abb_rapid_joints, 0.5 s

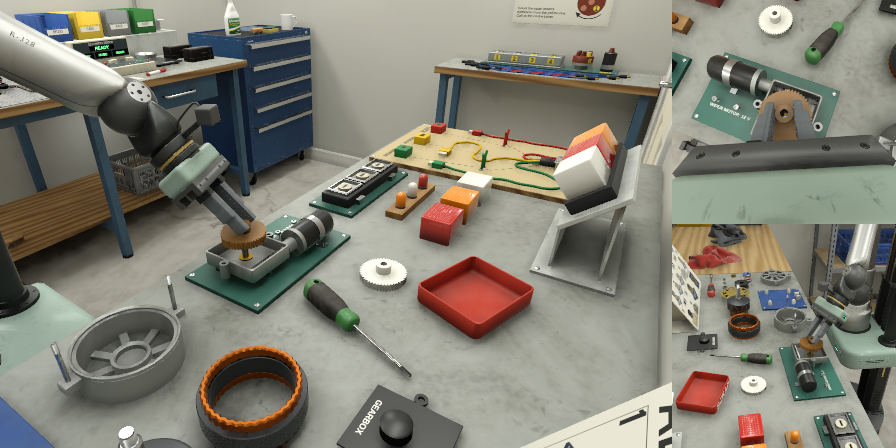R joints -52 -2 11 127 -51 29 -104, 327 368 90, 58 29 -76, 45 -89 0, 23. Torso joints 365. Base. Camera 784 -44 415, -50 72 -48, 82 57 0
MoveAbsJ [-51.9,-1.7,10.5,127.5,-50.9,29.1,-104.5], vmax, fine, tool0;
g_MoveTo 23.0;
Set_torso [365.0];
Set_base [0.0,0.0,0.0];

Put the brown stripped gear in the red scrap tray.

MoveAbsJ [-47.7,6.2,7.6,115.6,-43.6,27.9,-118.4], vmax, fine, tool0;
g_MoveTo 15.1;
Set_base [0.0,0.2,0.0];
